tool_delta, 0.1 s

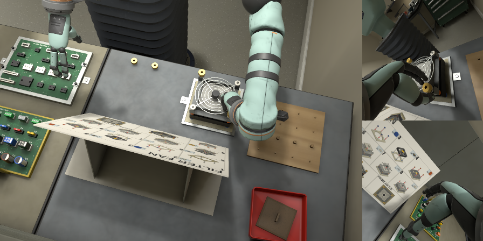R -263 689 460, 0 100 0, -25 0 -97, 81, tips 13 -10 103, 18 89 104, 3 90 105. L 131 837 379, 0 100 0, 40 0 -92, 28, tips 12 -19 104, 20 -60 105, 6 -59 106. Base. Camera 933, 0 92 39, 100 0 0

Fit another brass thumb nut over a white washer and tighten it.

R500500500 L499499500500500500499t500500500i500500500m500500500 B500500500
